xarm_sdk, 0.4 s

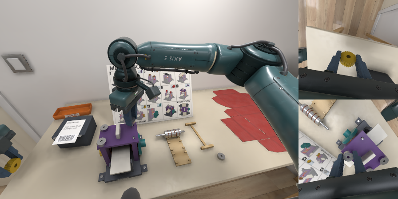R 388 10 1041, -1 1 -100, -86 50 1, 24. L 333 383 951, 1 0 -100, 100 5 1, 37. Base. Head -8 35. Camera 117 -12 1305, 81 -11 -57, -14 -99 0
right.set_servo_cartesian([388.4, 9.9, 1040.8, 179.4, 0.4, -120.2])
right.set_gripper_position(189)
left.set_servo_cartesian([333.0, 383.5, 950.7, 179.4, 0.2, 93.0])
left.set_gripper_position(287)
base.move(0.0, 0.0, 0.0)
head.move(-8.0, 34.9)

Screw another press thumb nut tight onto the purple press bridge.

right.set_servo_cartesian([390.5, 7.1, 1027.6, 179.9, 0.5, -120.3])
right.set_gripper_position(4)
left.set_servo_cartesian([333.0, 383.8, 950.7, 179.4, 0.2, 93.0])
left.set_gripper_position(2)
base.move(0.0, -0.1, 0.0)
